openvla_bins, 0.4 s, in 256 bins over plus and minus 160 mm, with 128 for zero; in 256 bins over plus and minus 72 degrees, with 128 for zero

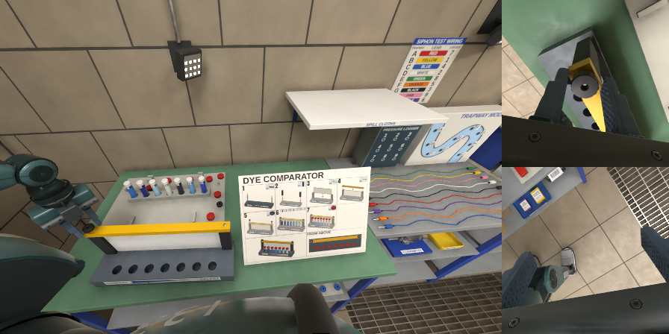R 400 449 359, 8 52 85, 96 19 -20, 110. L -455 168 511, 0 77 63, 59 -51 63, 35. Base. Head 15 40. Camera 1438, 0 -76 -64

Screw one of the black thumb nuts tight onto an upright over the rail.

128 128 128 128 128 128 255 128 128 128 128 59 71 81 128 128 128 128 128
